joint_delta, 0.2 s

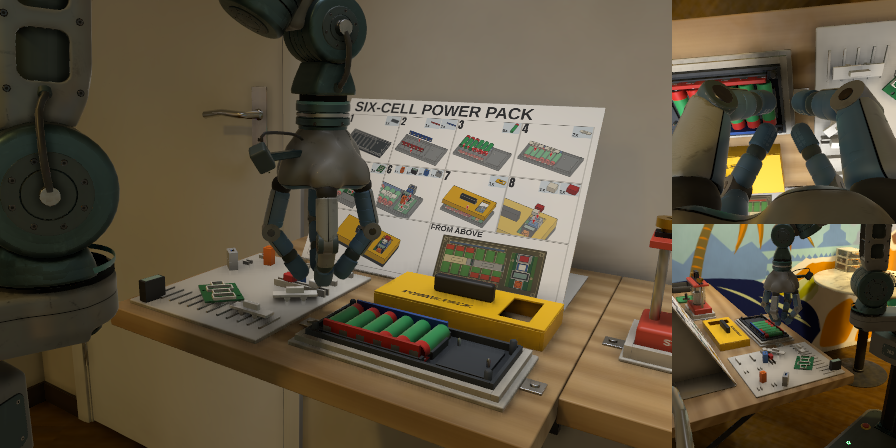R joints 42 4 -4 126 0 58 -68, 378 -314 886, 0 0 -100, 93 37 0, 28, tips 0 -24 157, 23 0 157, 0 24 157, -23 0 157. Torso joints 490. Base. Camera -248 -485 1095, 94 23 -24, 24 -97 2

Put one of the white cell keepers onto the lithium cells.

R444550476525500501715501t500500500i500500500m500500500r499500500 B500500500
